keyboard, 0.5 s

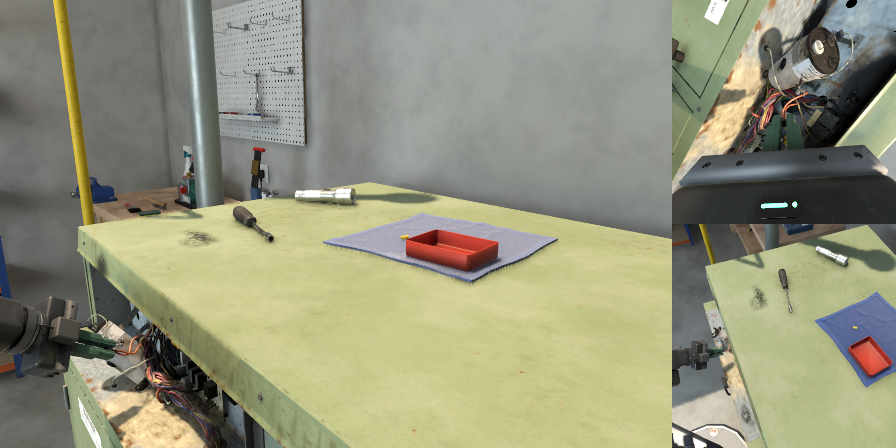R -389 412 778, 53 56 63, -11 -70 71, 7. Camera 1437, 0 25 97, 100 1 0

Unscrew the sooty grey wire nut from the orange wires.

> k5 q6 l6 x7
